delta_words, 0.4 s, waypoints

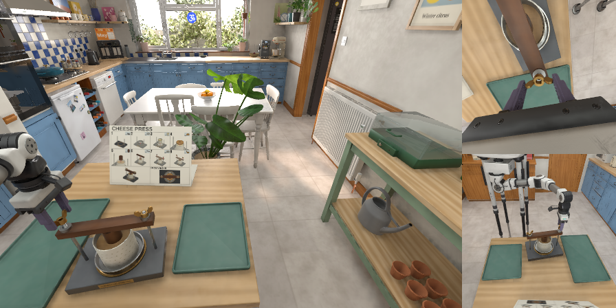R -480 450 384, 0 100 0, 5 0 -100, 52. Base. Camera 692, 0 53 85, 100 0 0

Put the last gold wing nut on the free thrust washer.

R down 9 close 10
